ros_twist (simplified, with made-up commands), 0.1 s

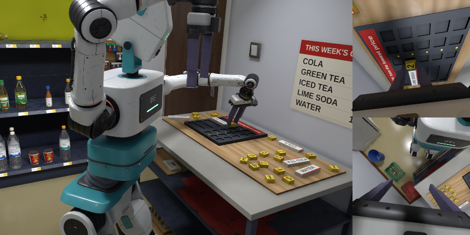R 340 -153 424, 0 0 -100, 0 100 0, 128. L 359 607 64, -30 28 -91, -68 -73 0, 35. Base. Camera 536 -972 584, -28 91 -31, 95 31 5

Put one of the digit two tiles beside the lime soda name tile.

right_twist: {linear: {x: 0.000, y: 0.000, z: 0.000}, angular: {x: 0.00, y: 0.00, z: 0.00}}
right_gripper: {position: 0.128}
left_twist: {linear: {x: 0.001, y: -0.003, z: -0.042}, angular: {x: 0.00, y: 0.00, z: 0.09}}
left_gripper: {position: 0.025}
cmd_vel: {linear: {x: 0.000, y: 0.000}, angular: {z: 0.00}}
